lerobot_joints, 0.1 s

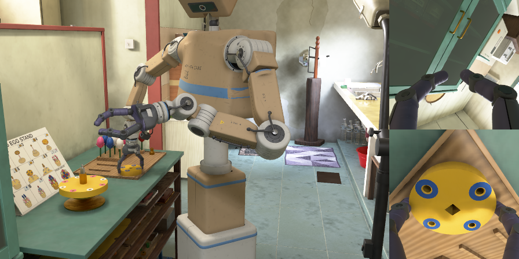R joints 37 65 -103 75 -26 -19 93, 192 -568 31, 2 -21 -98, 100 10 0, 106, tips 0 -63 147, 0 59 148. L joints 7 40 -24 128 24 -48 -33, 517 327 467, 99 4 -14, -10 85 -52, 16, tips 0 16 146, 0 -16 147. Torso joints 693. Base. Camera 733 1331 691, -42 -88 -23, -90 43 -1
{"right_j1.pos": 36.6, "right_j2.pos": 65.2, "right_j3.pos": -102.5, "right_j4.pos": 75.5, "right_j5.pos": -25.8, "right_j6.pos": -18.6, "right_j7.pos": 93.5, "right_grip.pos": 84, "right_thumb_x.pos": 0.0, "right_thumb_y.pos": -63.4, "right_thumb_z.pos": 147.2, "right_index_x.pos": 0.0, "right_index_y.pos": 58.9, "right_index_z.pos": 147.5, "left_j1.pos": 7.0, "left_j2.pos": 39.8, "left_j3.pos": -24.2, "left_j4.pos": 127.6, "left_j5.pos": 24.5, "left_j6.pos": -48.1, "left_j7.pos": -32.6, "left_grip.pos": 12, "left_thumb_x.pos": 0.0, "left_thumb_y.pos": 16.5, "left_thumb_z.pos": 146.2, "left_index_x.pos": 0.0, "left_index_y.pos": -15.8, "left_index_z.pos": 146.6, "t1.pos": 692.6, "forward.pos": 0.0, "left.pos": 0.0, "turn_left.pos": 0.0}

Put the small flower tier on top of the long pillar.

{"right_j1.pos": 37.6, "right_j2.pos": 67.8, "right_j3.pos": -102.3, "right_j4.pos": 79.3, "right_j5.pos": -26.9, "right_j6.pos": -19.8, "right_j7.pos": 92.6, "right_grip.pos": 71, "right_thumb_x.pos": 0.0, "right_thumb_y.pos": -22.4, "right_thumb_z.pos": 145.2, "right_index_x.pos": 0.0, "right_index_y.pos": 0.9, "right_index_z.pos": 136.5, "left_j1.pos": 7.0, "left_j2.pos": 39.8, "left_j3.pos": -24.2, "left_j4.pos": 127.6, "left_j5.pos": 24.5, "left_j6.pos": -48.1, "left_j7.pos": -32.5, "left_grip.pos": 12, "left_thumb_x.pos": 0.0, "left_thumb_y.pos": 16.6, "left_thumb_z.pos": 146.2, "left_index_x.pos": 0.0, "left_index_y.pos": -15.9, "left_index_z.pos": 146.5, "t1.pos": 692.6, "forward.pos": 0.0, "left.pos": 0.1, "turn_left.pos": 0.0}
